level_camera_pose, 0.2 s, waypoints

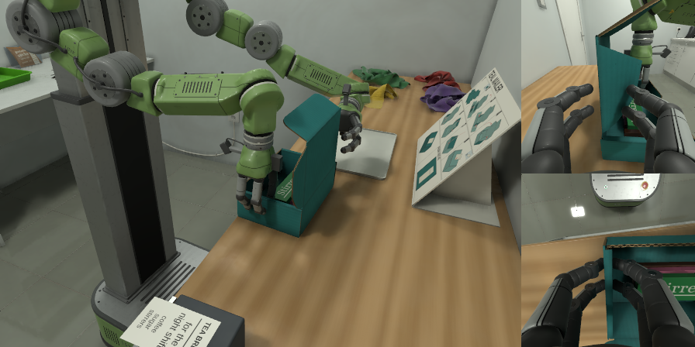R 1 466 650, 0 100 0, 47 0 88, 3, tips 19 -8 146, 18 10 146, -18 10 146, -18 -8 146. L 182 373 791, -40 16 -90, -91 5 42, 47, tips 18 33 147, 18 -30 147, -18 -30 147, -18 30 146. Base. Camera 1317, 1 51 86, 100 -2 0
R500617412500600500547500588003t500500500i500500500m500500500r500500500 L545593448460516410409505542047t500500500i500500500m500500500r500500500 B500500500

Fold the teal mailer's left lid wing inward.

R500617413500600500547500588000t500528483i500461472m500461472r500539471 L545593448460517410409505541045t500498500i500501500m500501500r500499500
